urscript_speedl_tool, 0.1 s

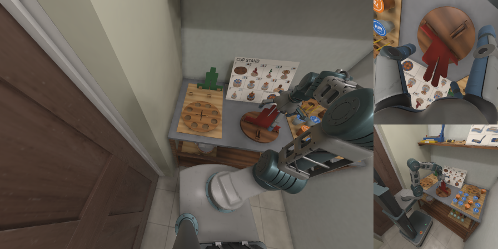R 492 541 444, 13 94 31, -91 -1 41, 125, tips 0 -72 158, 116 0 144, 0 72 157, -116 0 144. Base. Camera 731, 0 84 54, 100 0 0

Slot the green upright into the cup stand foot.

speedl(in_tool([-0.094, 0.045, -0.025, 0.00, 0.00, 0.00]), a=5)
rq_move(55)
set_thumb([0.000, 0.000, 0.000])
set_index([0.022, 0.000, -0.020])
set_middle([0.000, 0.000, 0.000])
set_ring([-0.022, 0.000, -0.020])
set_base([0.000, 0.000, 0.00])
